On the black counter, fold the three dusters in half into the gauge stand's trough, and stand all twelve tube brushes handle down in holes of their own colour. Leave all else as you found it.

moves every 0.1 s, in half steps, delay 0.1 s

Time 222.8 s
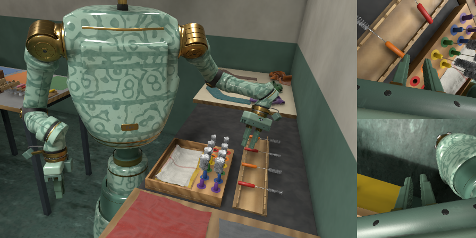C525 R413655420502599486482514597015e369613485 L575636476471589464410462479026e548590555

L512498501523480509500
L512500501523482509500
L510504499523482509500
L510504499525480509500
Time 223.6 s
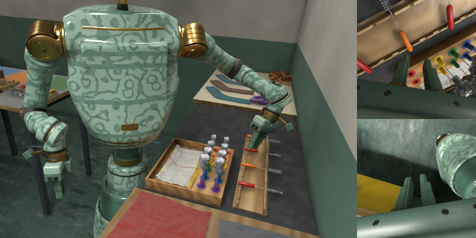C525 R413655420502599486482514597015e369613485 L580637477466593486425465444026e569577548

L508510498525480509500e536480466
L508510496525482509500
L506510496525480509500
L506512498523480509500
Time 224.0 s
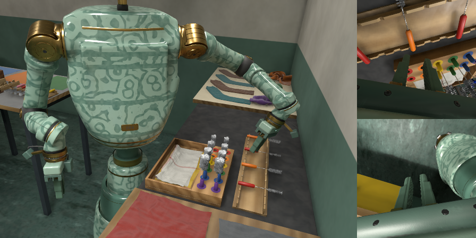C525 R413655420502599486482514597015e369613485 L581639476461592498437472427026e577571541

L504514498521482509500
L504512498521482509500
L504512498520482507500
L504514498518484507500
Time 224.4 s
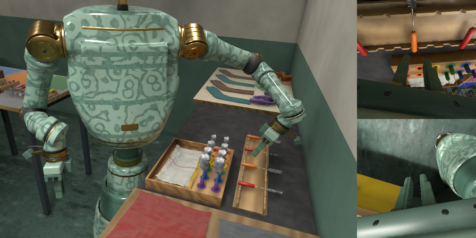C525 R413655420502599486482514597015e369613485 L582642475454588507450481415026e583567533

L504516498516486505500
L502516500514488505500
L500516502514488505500
L498520502512490505500
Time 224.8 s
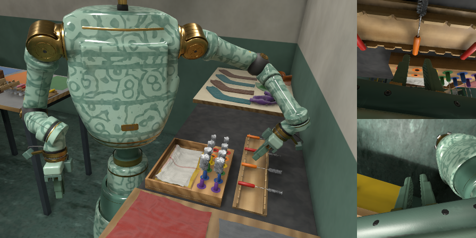C525 R413655420502599486482514597015e369613485 L583646475448584514462492408026e586566526

L498524500510492503500
L498526500508494502500
L500526500504496500500
L500526500502498500500
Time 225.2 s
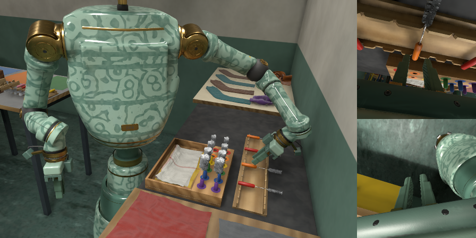C525 R413655420502599486482514597015e369613485 L583650475444581518468498405026e585572522

L498524502
L498522502
L500520500
L500514500
